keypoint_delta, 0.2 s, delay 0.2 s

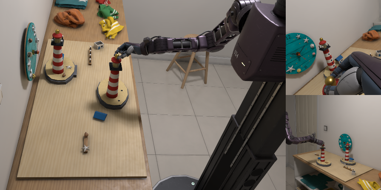R 12 756 1150, -71 53 -47, -55 0 84, 5, tips 12 27 104, 13 53 105, 6 36 57, -8 33 51, -17 33 46. Base. Camera 1032, 11 64 76, 99 -17 0

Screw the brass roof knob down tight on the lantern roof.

R511500478472500544486500540t503519493i503481492m500500496r500500497l500500497 B500500500
